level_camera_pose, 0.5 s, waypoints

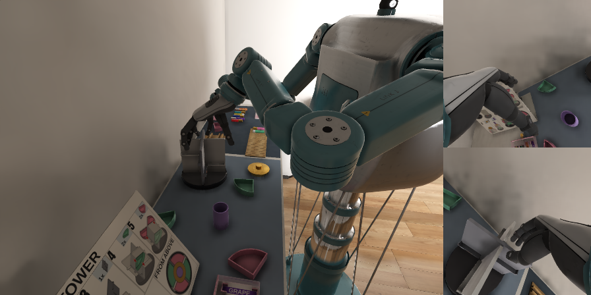R -88 455 931, -3 100 -7, -100 -2 1, 22, tips 15 28 125, 24 66 126, 7 66 125. L -39 312 575, 0 100 0, 100 0 8, 96, tips 15 12 123, 23 -106 124, 6 -106 125. Base. Camera 1465, -1 49 87, 100 2 0
R478614483497600493400498501022t500500500i500500500m500500500 L490578394500600500600500508096t500500500i500500500m500500500 B500500500

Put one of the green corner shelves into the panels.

R490610471499600495403498476023
